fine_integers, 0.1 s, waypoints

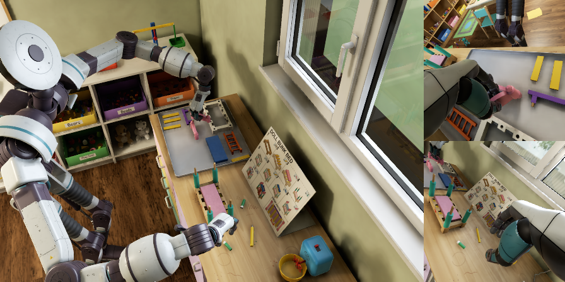R 777 -334 274, 8 13 -99, 56 81 15, 40, tips 22 28 153, 33 88 154, 9 88 154. L 604 517 114, 8 21 -97, 38 90 22, 6, tips 24 -44 153, 34 -71 154, 12 -68 155. Base. Camera 843 -1106 1564, -8 70 -71, 100 6 -5
77661,-33422,27445,9253,29503,2315,3978,2160,2802,15331,3330,8792,15434,911,8849,15447,60440,51705,11420,6089,30204,3446,556,2367,-4377,15273,3416,-7096,15401,1166,-6850,15451,0,0,0

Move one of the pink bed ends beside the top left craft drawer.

77690,-33415,27414,9259,29563,2262,3989,2238,2786,15344,3331,8811,15438,906,8803,15415,60594,49645,11717,1689,31007,3397,0,2558,-7580,13890,3073,-5633,14832,739,-5099,14467,-8,-64,-4
